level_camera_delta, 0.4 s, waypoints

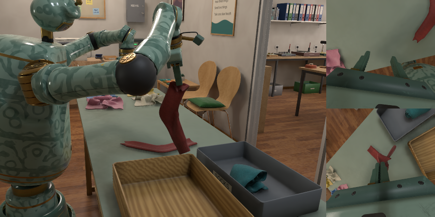R 56 176 947, 21 94 27, -2 28 -96, 2. L -157 258 1314, 0 100 1, -20 1 -98, 60. Base. Camera 469, 1 28 96, 100 -2 0

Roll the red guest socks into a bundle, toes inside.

R515485525494471489502 L501500500 B500500500
